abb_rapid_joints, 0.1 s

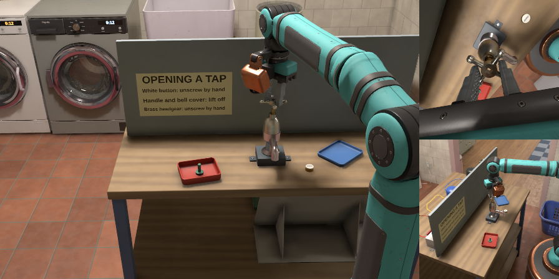R joints 8 -5 95 0 90 -118, 596 -75 1056, 0 0 -100, -94 -34 0, 31. Camera -412 582 1646, 78 -35 -52, -42 -91 -2
MoveAbsJ [8.1,-5.3,95.3,0.2,89.9,-118.1], vmax, fine, tool0;
g_MoveTo 30.9;

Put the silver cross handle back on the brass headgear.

MoveAbsJ [8.1,-5.4,95.8,0.3,89.6,-118.5], vmax, fine, tool0;
g_MoveTo 21.3;
